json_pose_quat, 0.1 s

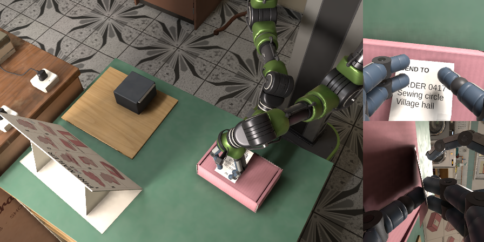R 532 52 912, 95 10 -28, 28 3 96, 0, tips 0 -5 145, 12 7 147, -12 8 147. L 621 65 911, 20 9 -98, 10 -99 -7, 30, tips 0 24 145, 12 -23 147, -12 -22 146. Base. Camera 1075 354 1989, -38 -40 -83, -68 73 -4
{"right": {"position": [0.532, 0.052, 0.912], "rotation": [0.402, 0.535, 0.596, 0.444], "gripper": 0.000, "thumb": [0.000, -0.005, 0.145], "index": [0.012, 0.007, 0.147], "middle": [-0.012, 0.008, 0.147]}, "left": {"position": [0.621, 0.065, 0.911], "rotation": [0.041, -0.993, -0.049, -0.102], "gripper": 0.030, "thumb": [0.000, 0.024, 0.145], "index": [0.012, -0.023, 0.147], "middle": [-0.012, -0.022, 0.146]}, "base": [0.000, 0.000, 0.000]}

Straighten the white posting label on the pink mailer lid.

{"right": {"position": [0.530, 0.053, 0.909], "rotation": [0.401, 0.535, 0.597, 0.444], "thumb": [0.000, 0.001, 0.143], "index": [0.012, 0.001, 0.144], "middle": [-0.012, 0.001, 0.144]}, "left": {"position": [0.620, 0.064, 0.891], "rotation": [0.039, -0.993, -0.048, -0.103], "middle": [-0.012, -0.023, 0.146]}}
